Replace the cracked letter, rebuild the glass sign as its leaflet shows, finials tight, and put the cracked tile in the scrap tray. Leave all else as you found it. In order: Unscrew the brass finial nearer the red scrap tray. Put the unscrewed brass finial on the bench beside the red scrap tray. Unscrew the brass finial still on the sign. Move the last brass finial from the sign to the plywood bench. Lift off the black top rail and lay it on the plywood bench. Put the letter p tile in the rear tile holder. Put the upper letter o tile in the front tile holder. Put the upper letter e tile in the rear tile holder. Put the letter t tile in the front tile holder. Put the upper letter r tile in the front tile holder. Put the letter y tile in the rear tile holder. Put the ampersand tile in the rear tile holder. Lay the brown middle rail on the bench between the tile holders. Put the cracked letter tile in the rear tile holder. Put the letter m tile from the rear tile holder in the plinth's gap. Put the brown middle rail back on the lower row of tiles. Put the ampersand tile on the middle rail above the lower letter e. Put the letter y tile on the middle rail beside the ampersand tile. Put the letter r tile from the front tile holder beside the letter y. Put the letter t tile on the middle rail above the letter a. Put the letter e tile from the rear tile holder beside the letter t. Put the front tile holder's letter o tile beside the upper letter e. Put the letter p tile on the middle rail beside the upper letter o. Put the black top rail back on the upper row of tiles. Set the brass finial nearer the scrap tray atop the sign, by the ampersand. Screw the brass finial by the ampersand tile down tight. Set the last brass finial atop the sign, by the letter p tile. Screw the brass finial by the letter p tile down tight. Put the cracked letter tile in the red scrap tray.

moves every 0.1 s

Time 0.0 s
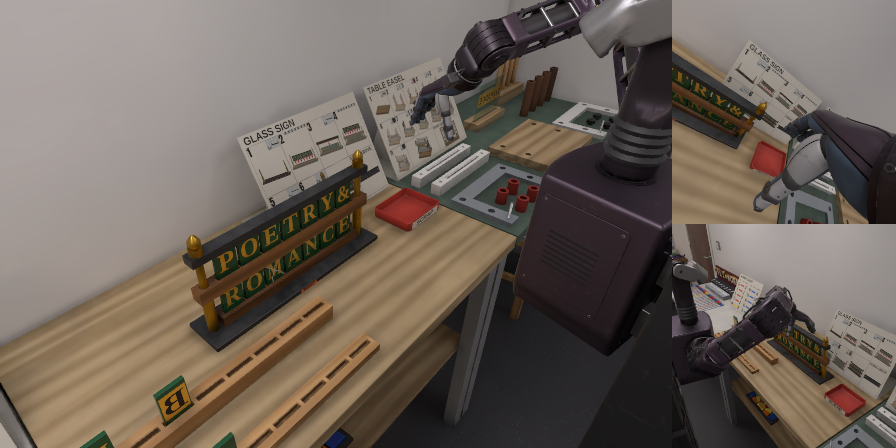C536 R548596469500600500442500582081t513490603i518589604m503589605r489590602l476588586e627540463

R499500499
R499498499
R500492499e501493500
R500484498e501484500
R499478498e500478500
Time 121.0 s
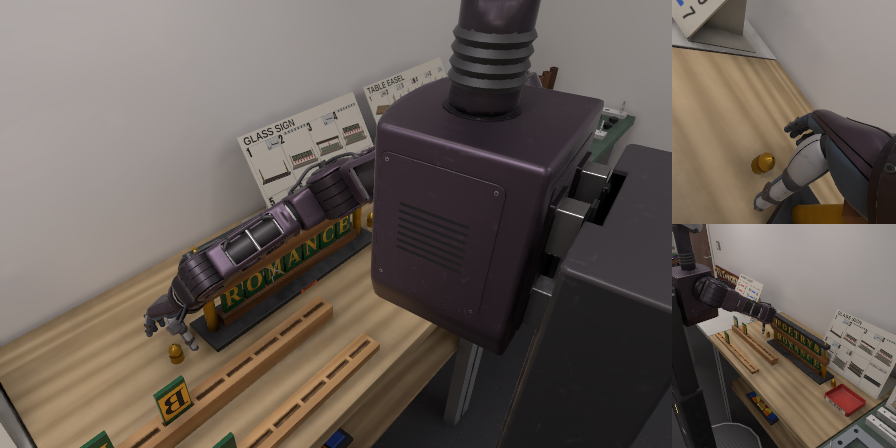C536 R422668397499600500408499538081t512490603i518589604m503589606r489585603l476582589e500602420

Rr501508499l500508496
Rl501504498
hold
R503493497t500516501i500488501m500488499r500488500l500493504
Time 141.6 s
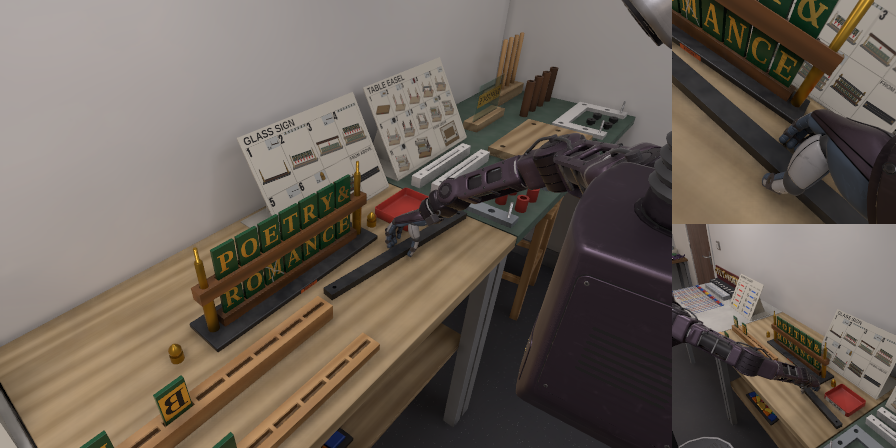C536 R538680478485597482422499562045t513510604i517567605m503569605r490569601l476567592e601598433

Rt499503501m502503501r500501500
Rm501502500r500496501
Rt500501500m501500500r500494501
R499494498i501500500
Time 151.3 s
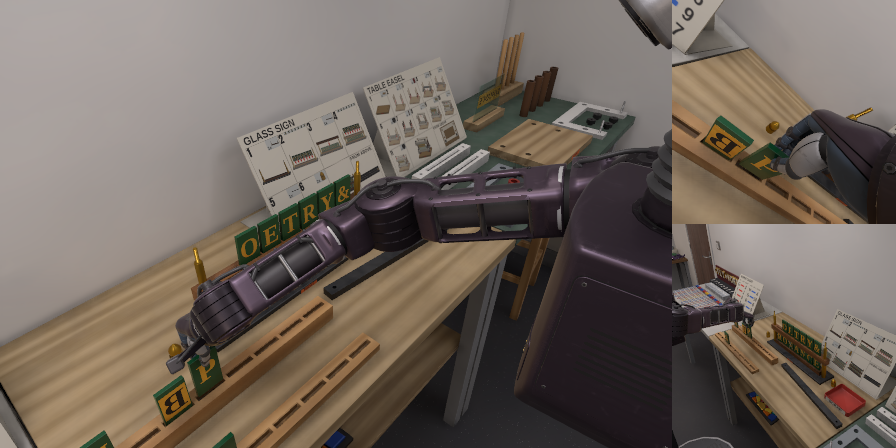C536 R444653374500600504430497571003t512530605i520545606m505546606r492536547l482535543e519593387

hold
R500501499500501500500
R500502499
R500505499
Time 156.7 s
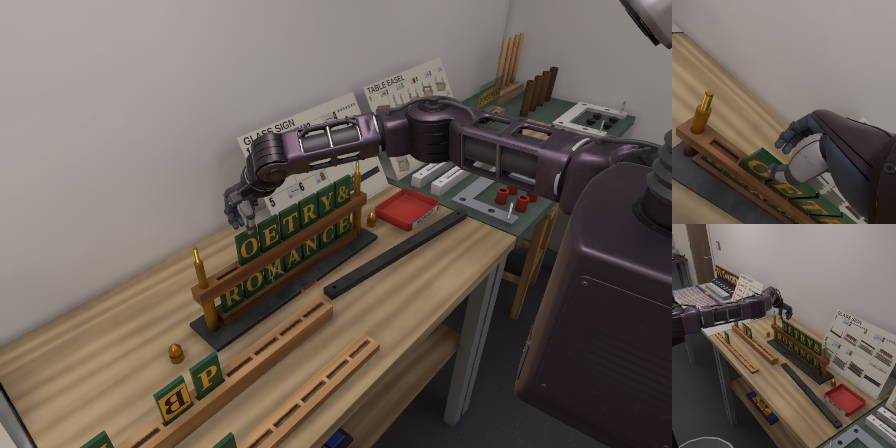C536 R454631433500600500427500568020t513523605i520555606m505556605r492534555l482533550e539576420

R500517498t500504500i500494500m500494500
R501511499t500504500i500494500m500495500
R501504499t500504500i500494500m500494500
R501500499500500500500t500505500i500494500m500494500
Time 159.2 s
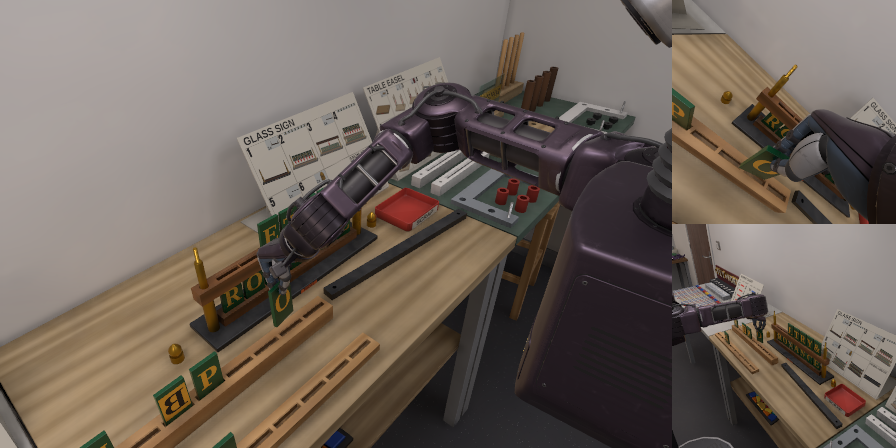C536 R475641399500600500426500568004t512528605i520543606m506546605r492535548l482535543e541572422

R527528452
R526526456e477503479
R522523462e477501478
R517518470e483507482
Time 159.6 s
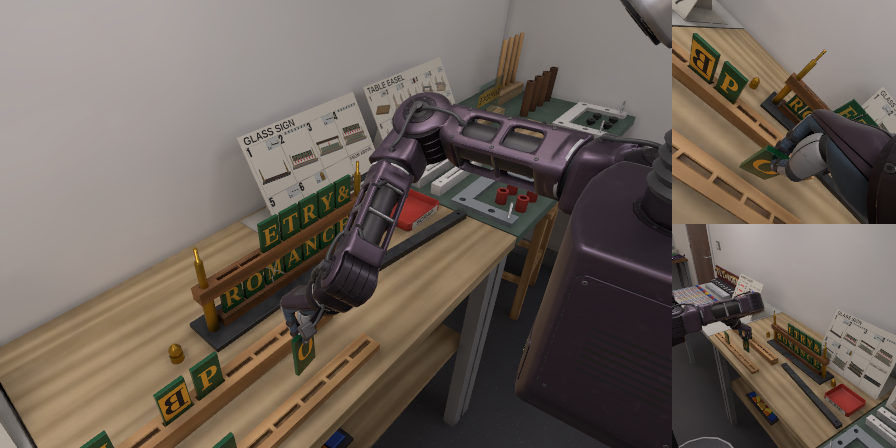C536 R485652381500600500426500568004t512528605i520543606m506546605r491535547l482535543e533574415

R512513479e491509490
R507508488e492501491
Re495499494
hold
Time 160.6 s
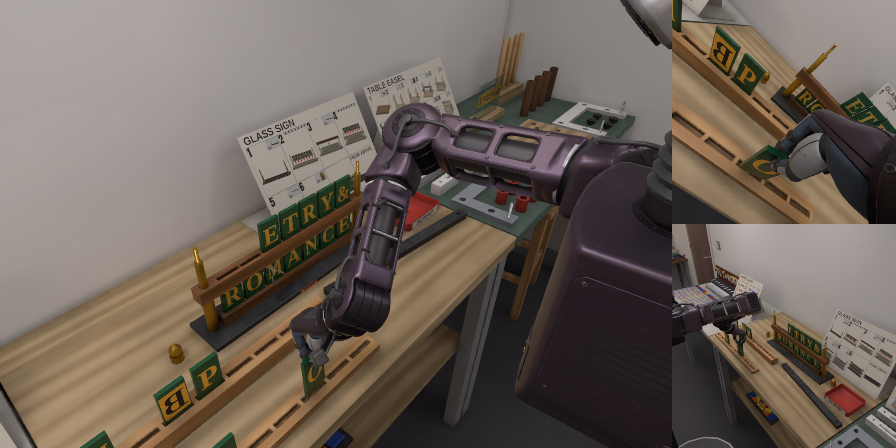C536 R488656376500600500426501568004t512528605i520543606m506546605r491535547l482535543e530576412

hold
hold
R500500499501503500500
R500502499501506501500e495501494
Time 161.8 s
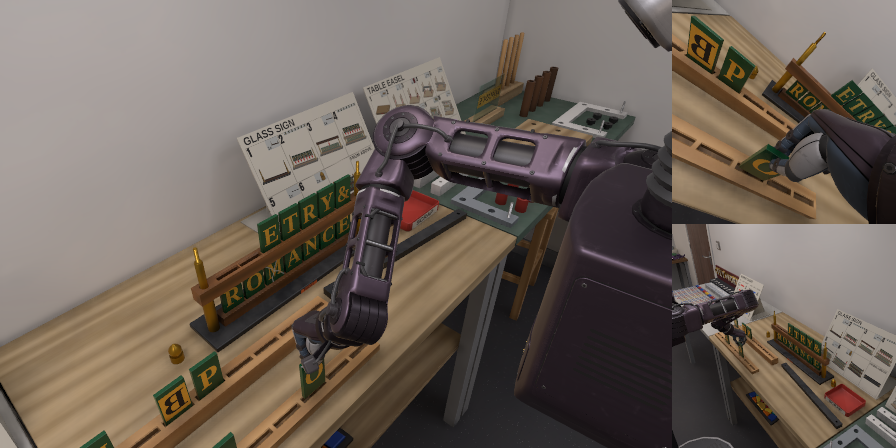C536 R488657376498600502437497577004t513528605i520543606m506546605r491536547l482535543e527575407

R500502499501497500500
R500505499
R501508499e499505498
R501510499e498504497
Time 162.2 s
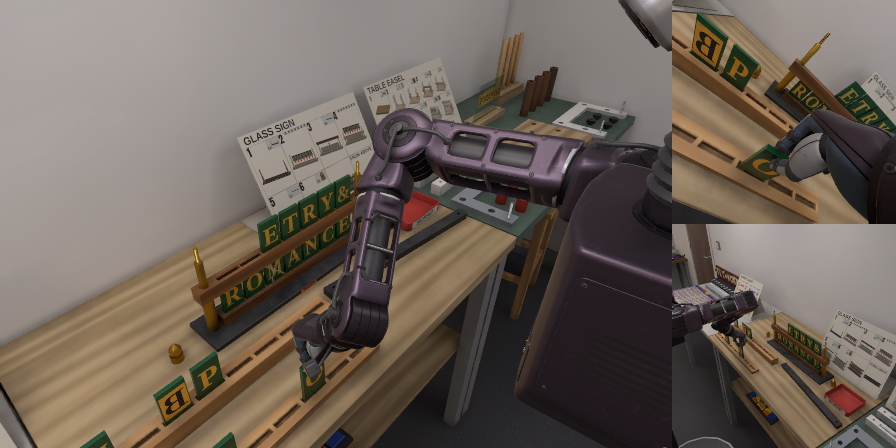C536 R488660376498600502435497576004t513528605i520543606m506546605r491536547l482535543e526576407

R500509499
R500505499
hold
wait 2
R500501499t502506498i499498499m500499499
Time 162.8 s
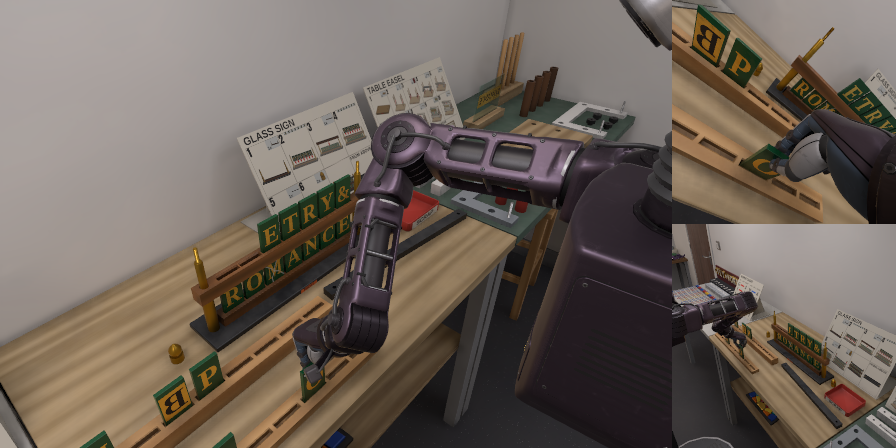C536 R488662376497600502435497576004t513528605i520543606m506546605r491536547l482535543e526578406

Rt501500500i500501500m500499500
Rt500498500i500502501m500502500
Rt500496500i500505501m500505500
Rt500491500i499515500m500511500r500500501l500500501
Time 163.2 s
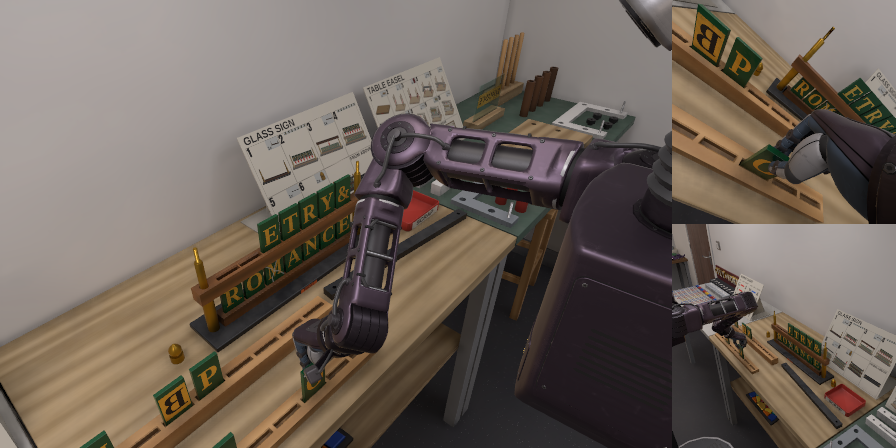C536 R488662376498600502435497576010t513525605i520545606m506549605r491536547l482535543e526578406

Rt500488500i500520499m500512501r500500503l501498502
Rt500494499i500517499m500509500r500499503l500498504
Rt500500499i501506499r500498505l500499503
Rt500503500r500499503l500500502
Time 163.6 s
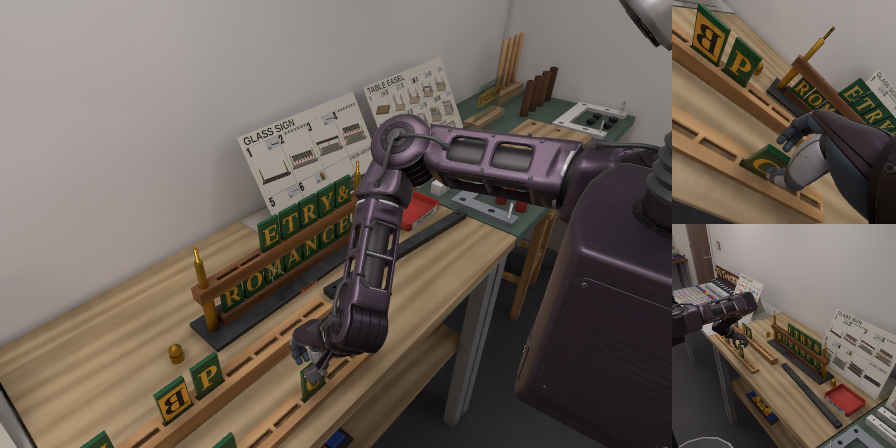C536 R488662376498600502435497576030t513518604i520562606m506559605r491534552l482533546e526578406

Rr500500503l500501503
Ri500498500r500500502
Rl500500501
R500493499r500500501l500500501
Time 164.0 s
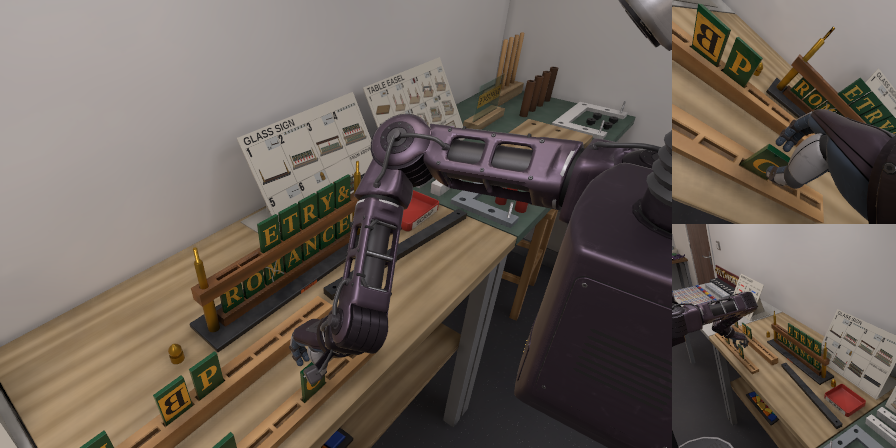C536 R488662376498600502435497576028t513519605i520560606m506560605r492534554l481534549e526578406

R500482499r500500501
R498471504l501500501
R495465514500499500500
R491464526r500499501e516466518
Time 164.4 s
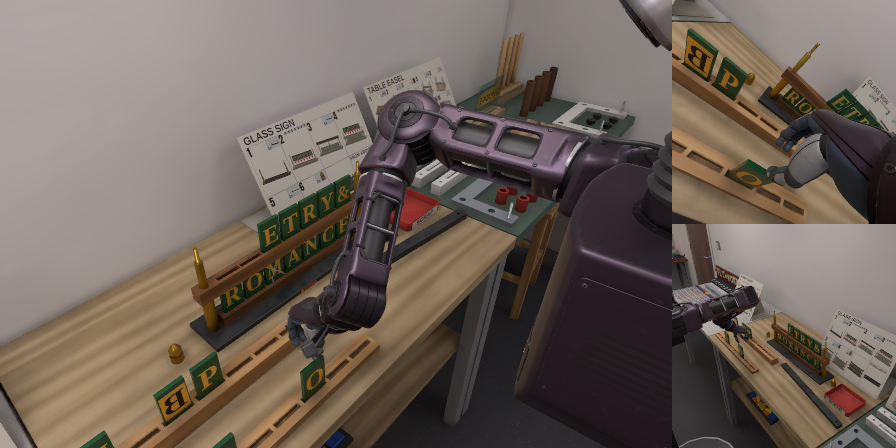C536 R486650380497600502434497575028t513519605i520559606m506560605r492534555l482534550e528570409

R487465538499498500500l500499500e522466521
R485469544e526470523
R483472548500498499500e526477521
R483475550500497499500e524481517
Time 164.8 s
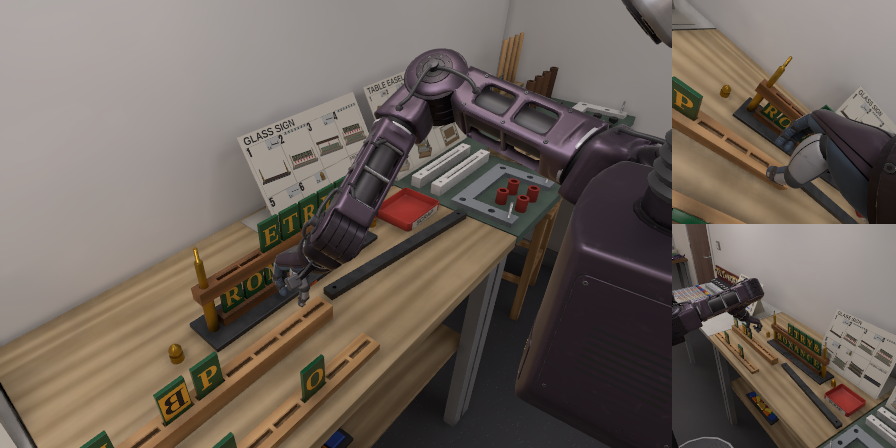C536 R480638398498600501432498573028t513519605i520559606m506560605r492533556l482533550e537558418

R482476551500497499500e525491518
R482478550500497500500e523499517
R482481551500497500500
R481484552500497499500
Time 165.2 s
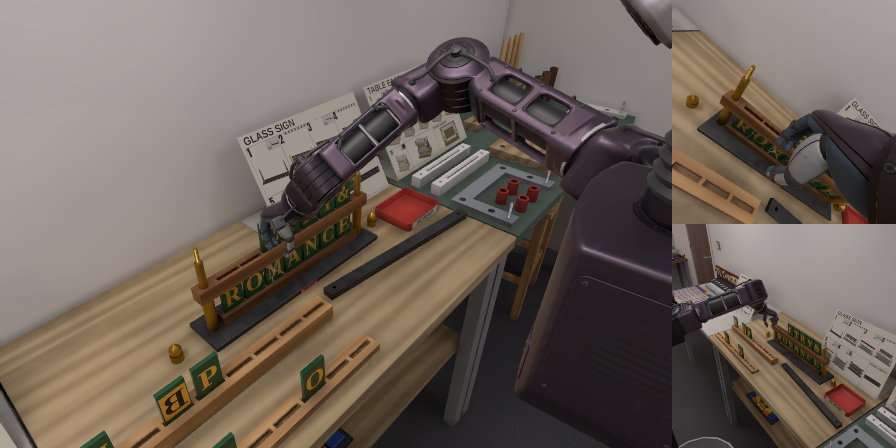C536 R472630420499600500429499570028t513519605i520559606m506560605r492533556l482533550e546556424

R481487553500497499500
R482490549
R485495543
R488500532501499500500
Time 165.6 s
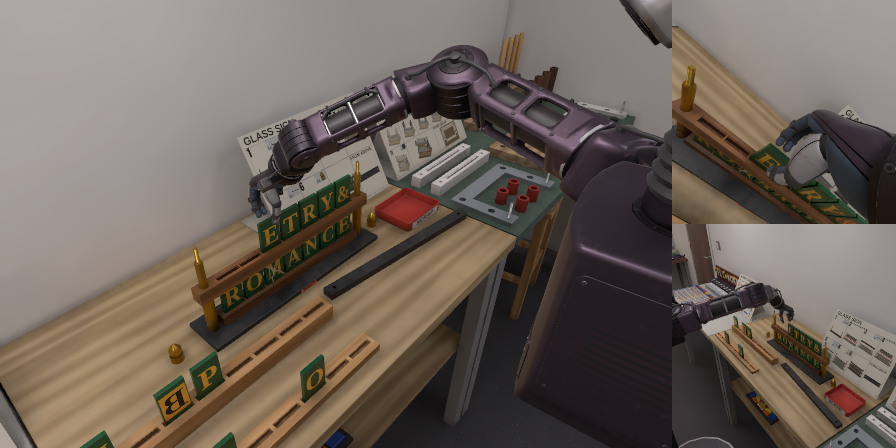C536 R465627439500600500427500569028t513519605i520559606m506560605r492533556l482533550e547559425

R492504521
R496504510
R499502503
Re500498499
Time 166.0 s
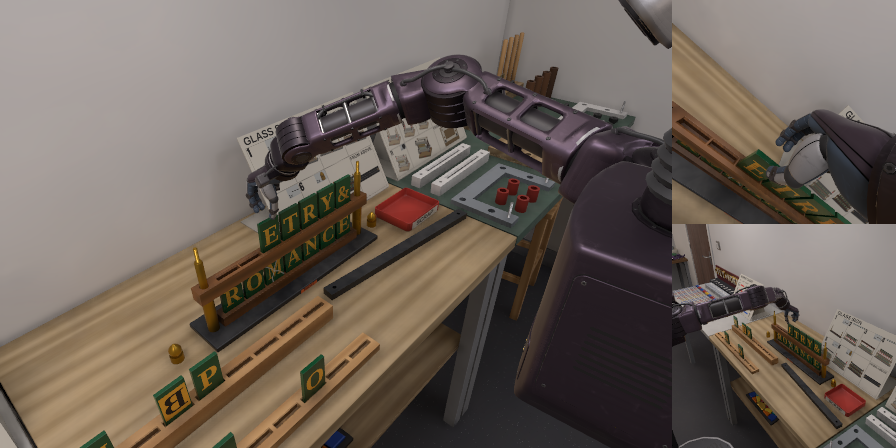C536 R464628444500600500427500568028t513519605i520559606m506560605r492533556l482533550e545562425

hold
hold
R500505497500500500500t500505500i500494500m499496501
R500511497
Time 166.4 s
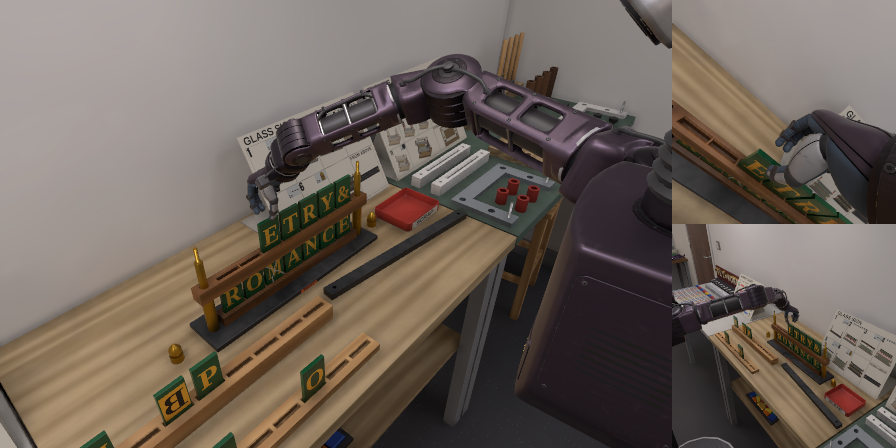C536 R464629444500600500427500568024t513521605i520557606m505558605r492533556l482533550e545562424

R500516498t500505500i500494500m500495500
R500517498t500505500i500494500m500494500
R500512498t500504500i500494500m500494500
Rt500505500i500493500m500495500
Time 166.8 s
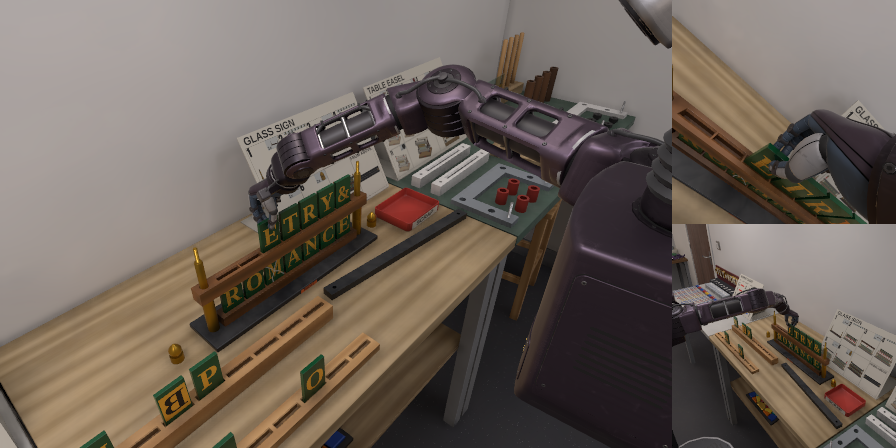C536 R464635444500600500427500568011t513527605i520549606m505551606r492533556l482533550e544566424

Rt500505500i500493500m500494500
Rt500505500i500493500m500494500
Rt500500499i499498499m500494500
Rt500503499i499495498m500499499
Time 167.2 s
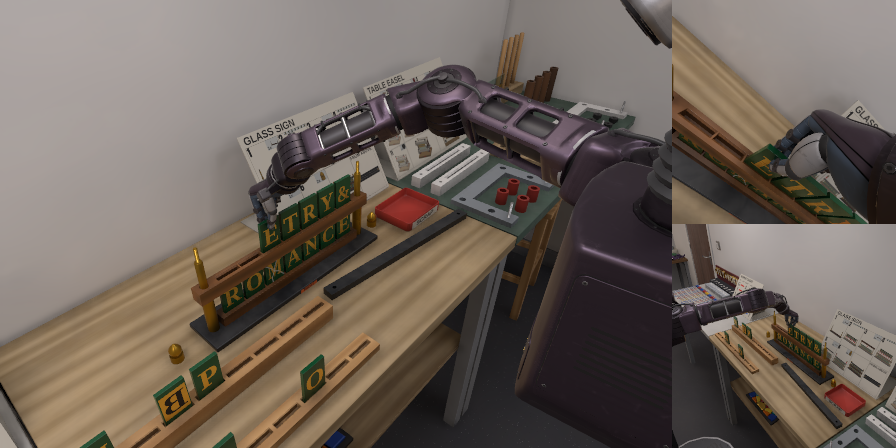C536 R464635444500600500427500568005t513527605i520544606m505545606r492533556l482533550e544566424

Rt500510497i499495498m500498498r500500499
Rt501516495i499495498m500497497r500500497l501500498
R501500499t501517495m500496498
Rt501514496m500497499
Rt501514496r500500498l501500498
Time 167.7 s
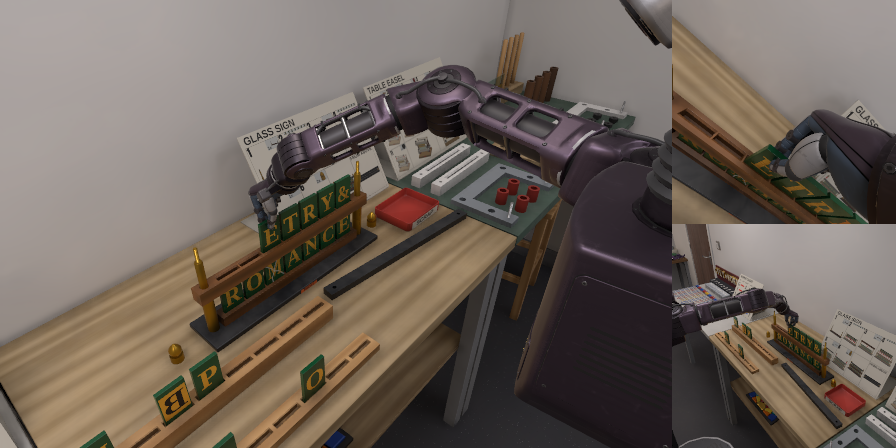C536 R464635444500600500427500568003t513528605i520543606m506544604r492533553l482533548e544566424

R500495498r500500498
R500487499
R500481496r500500498l500500498
R499479490e502486499
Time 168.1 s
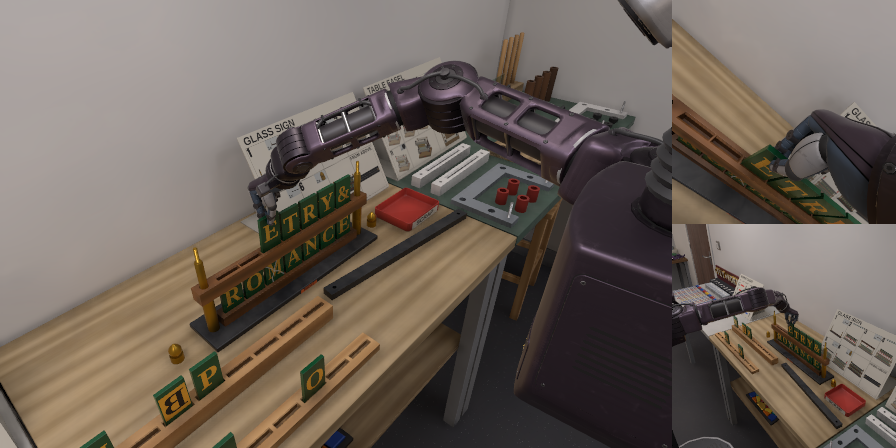C536 R464631444500600500427500568003t512528605i520543606m506545605r492533551l483533546e545564424

R497485478e497487496
R494496461500499500500t503514496i499497499m499495498r500501498l500501499e491490492
R491507448e486495488
R490514443e480500484
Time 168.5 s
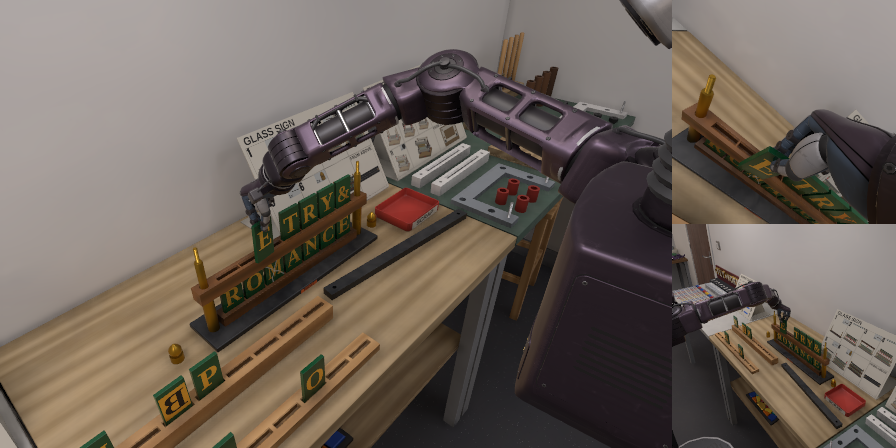C536 R462629430500600500426500568003t511528605i520543606m505545605r492534549l482534544e542560421

R490519440e477508482
R491522440m500495497r500501499l500501499e478523484
R491524441e480531484
R491526443
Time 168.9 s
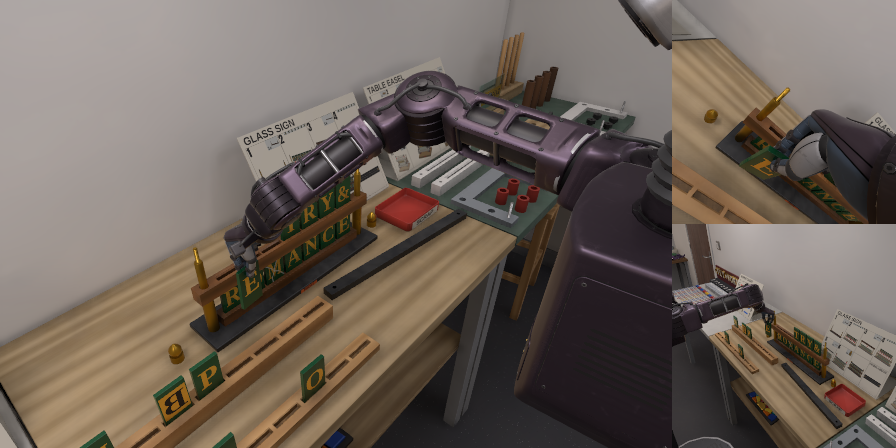C536 R458638406500600500426500568003t512528605i520543606m506545605r492535548l482534543e533567415

R491526447
R492525453
R495520464t504514496m499494497r499501499
R497516476
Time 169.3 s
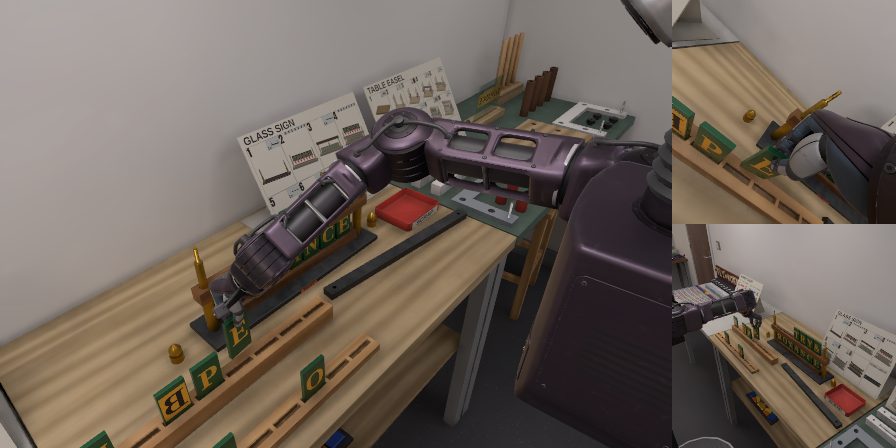C536 R454648388500600500426500568003t512528605i520543606m506545605r492535548l482535543e525576404

R499510487
hold
hold
hold
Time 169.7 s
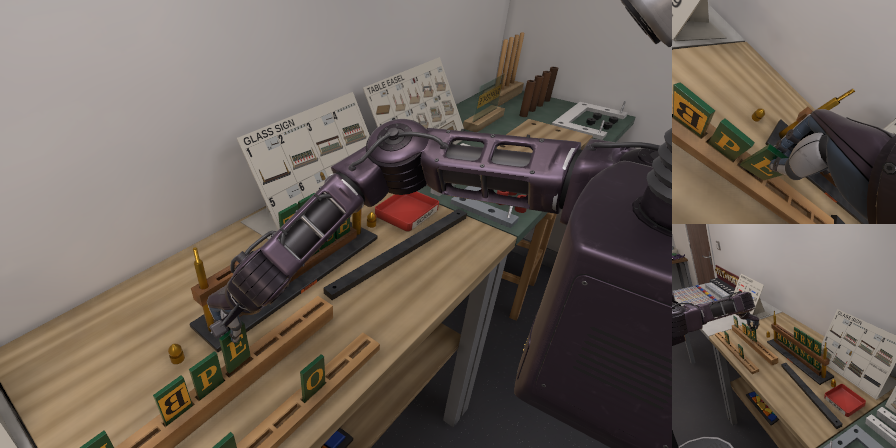C536 R454651385500600500426500568003t513529605i520544606m506545605r491536547l482535543e524578402

R500501500500503500500
R500502500500507500500
R501503500501508501500e498510496
R501502500501506501500
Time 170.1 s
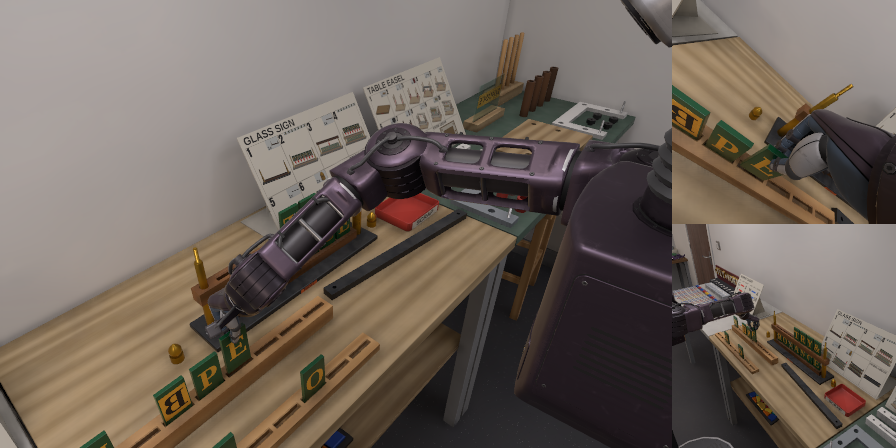C536 R454652385500600501431499573003t513529605i520544606m506545605r491536547l482535543e523580401

R501501500
R501499499500501500500
R501499499
hold
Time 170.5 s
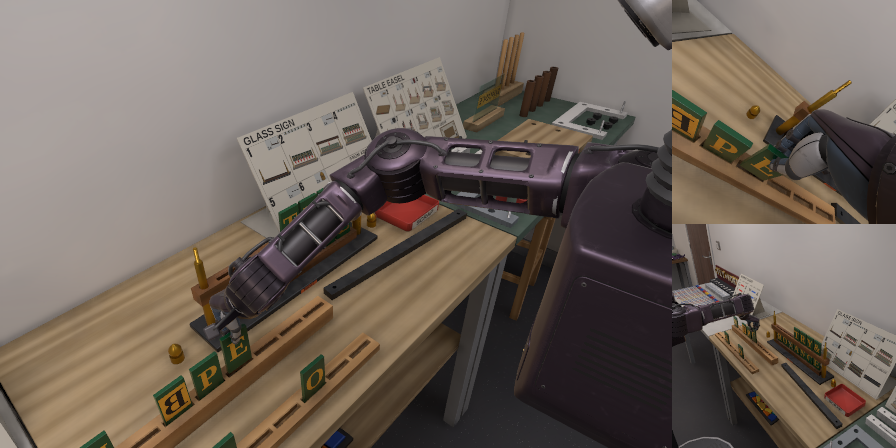C536 R454652385500600501433499575003t513529605i520544606m506545605r491536547l482535543e523581401

hold
R501501499501498500500
R501502498501497501500
R501505498
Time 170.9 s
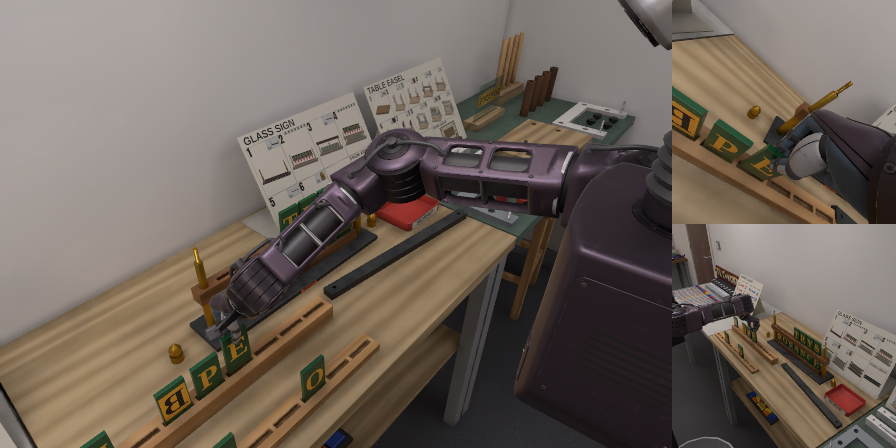C536 R454653385499600502432498573003t513529605i520544606m506545605r491536547l482535543e523581401

R501508499500499500500
R500510499
R500509499
R501505499
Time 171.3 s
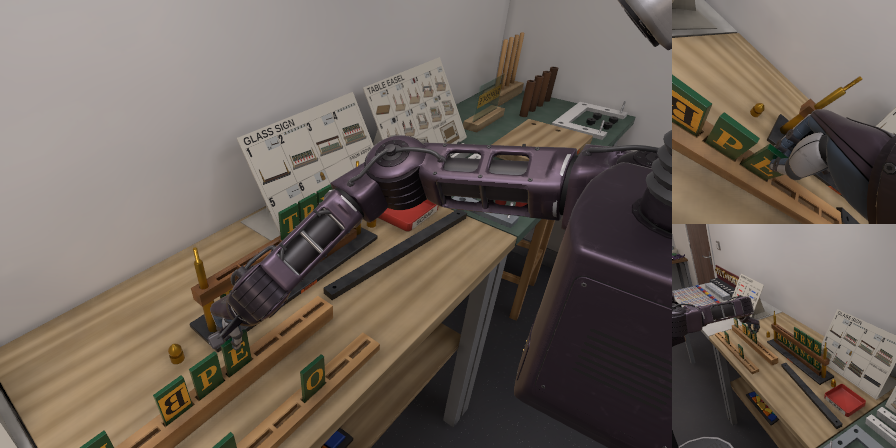C536 R454657385499600502431498572003t513529605i520544606m506545605r491536547l482535543e523584400

R501502499
R501501499
hold
hold
Rt501507498i500498499m499497498
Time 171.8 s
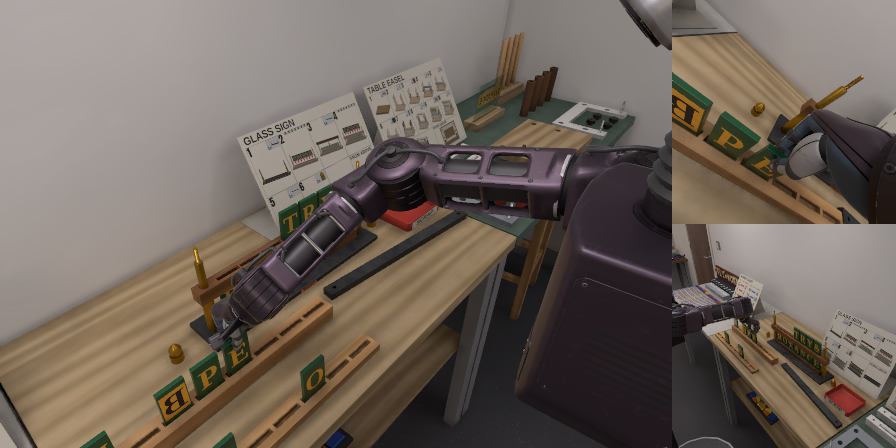C536 R454657385499600502431498572003t513529605i520544606m506545605r491536547l482535543e523584400

Rt501500500i500501500m500499500
Rt500498500i500502501m500502500
Rt500496500i500505501m501505500
Rt500491499i500513500m500512500r500500501l500500501
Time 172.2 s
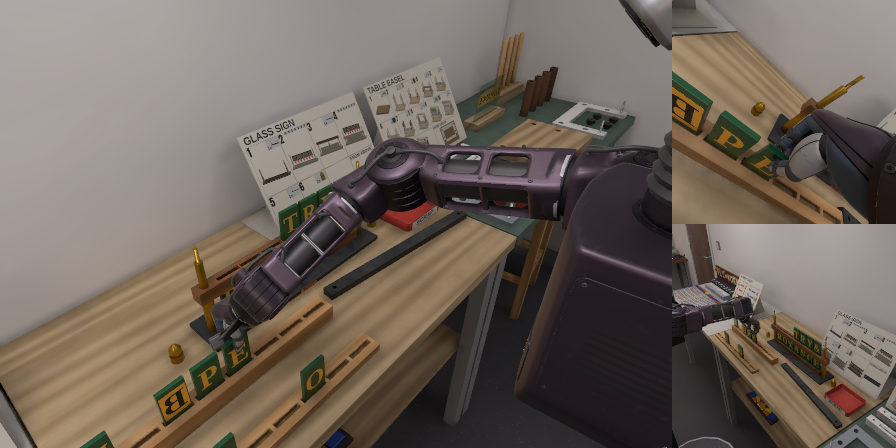C536 R454657385499600502431498572010t513525605i520547607m506548605r491536547l482535543e523584400

Rt500489499i499517499m500513500r501497503l500499503
Rt500494499i499512498r500499505
Rt500499500i500506499r500499503l501499504
Rr500500502l500500503
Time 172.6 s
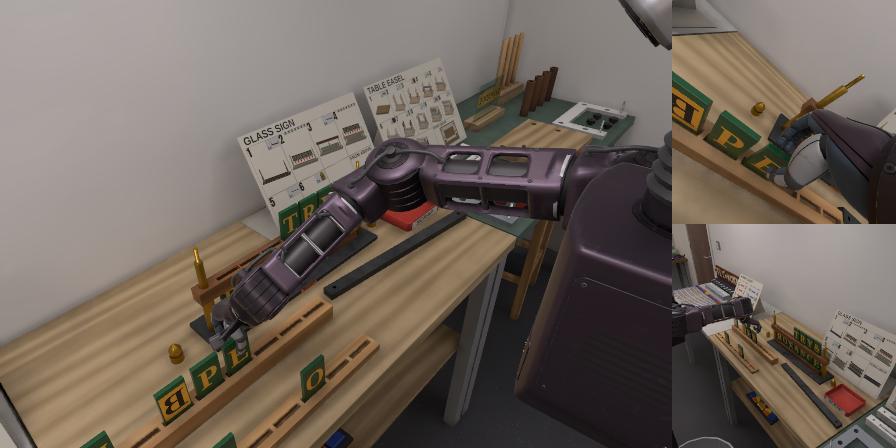C536 R454657385499600502431498572030t513518605i520560605m506560605r491534551l482533547e523585400

Ri501500500r500501503
Rt500501500r500501503
Ri500499500l500500501
R500493499r500500501
